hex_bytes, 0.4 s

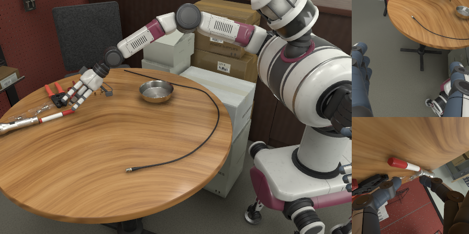R -396 649 1014, -68 66 -31, 8 -36 -93, 29, tips 0 -24 145, 23 103 129, 0 22 146, -23 102 129. L 360 424 469, -79 52 33, 38 -2 93, 126, tips 0 76 145, 23 -74 147, 0 -74 147, -23 -74 147. Camera 1464, 0 58 81, 100 -1 0

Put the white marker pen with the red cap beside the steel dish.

80F7408B77BA901344C51800800800800800800800800800800800800800800800800800800000800800800800800800800800800800800800
